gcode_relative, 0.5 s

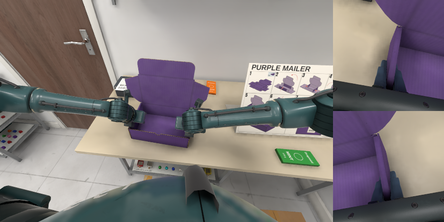R 482 -18 28, 56 -1 -83, -1 -100 0, 9. L 485 222 31, 57 1 -82, 0 -100 -1, 9. Base. Head 11 46. Camera 105 14 505, 69 13 -72, 19 -98 0

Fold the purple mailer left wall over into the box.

T1 G91 G1 X0.0 Y0.0 Z0.0 A0.0 B0.0 C0.0 S0.0
T2 G91 G1 X0.0 Y0.8 Z1.7 A2.1 B-0.1 C0.0 S24.1
